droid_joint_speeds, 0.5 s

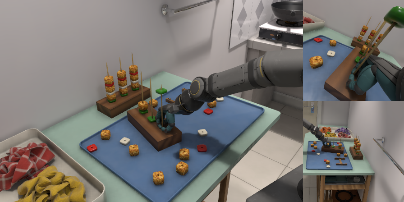R joints 92 -24 116 115 57 19 -9, 469 262 40, 0 34 -94, 100 0 0, 0, tips 16 30 89, 16 44 91, 5 37 57. Torso joints 384. Base. Camera -141 634 578, 75 -42 -51, -51 -86 -5

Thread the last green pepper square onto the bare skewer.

[-0.12, 0.14, -0.21, 0.06, -0.15, 0.06, 0.00, 0.90, -0.001, -0.010, 0.001, -0.004, 0.018, 0.002, 0.000, 0.000, 0.006, 0.000, 0.000, 0.000, 0.000]
